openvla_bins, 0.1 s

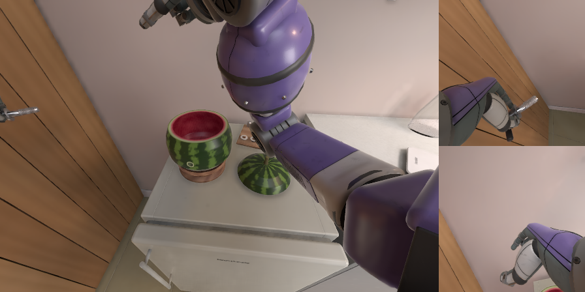R -107 -232 277, -82 4 58, 32 -80 51, 34, tips 15 13 124, 15 81 126, 6 44 75, -10 40 66. L -513 -76 371, -3 73 68, 57 58 -59, 7, tips 15 -32 124, 15 -63 125, 6 -45 63, -10 -43 56. Base. Head -33 41. Camera 451, 0 -76 -66

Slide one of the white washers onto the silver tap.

123 131 133 136 138 114 91 128 128 128 128 128 128 128 128 128 128 128 128 128 128 128 128 128 128 0 128 128 128 128 128 128 128 128 128 128 128 128 128 128 128 128 128
